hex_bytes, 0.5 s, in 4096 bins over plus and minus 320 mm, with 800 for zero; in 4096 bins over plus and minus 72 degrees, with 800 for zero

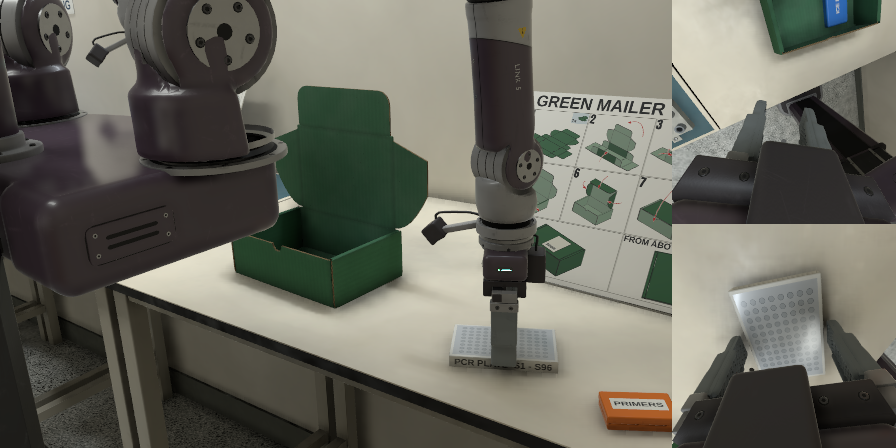R 185 423 794, 0 100 0, -24 0 -97, 94. L -266 192 1123, 22 96 -17, 32 -24 -92, 40. Base. Camera 448, -2 32 95, 100 6 0

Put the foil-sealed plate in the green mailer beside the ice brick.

8017FB84380080080000080080080080080080092A800800800
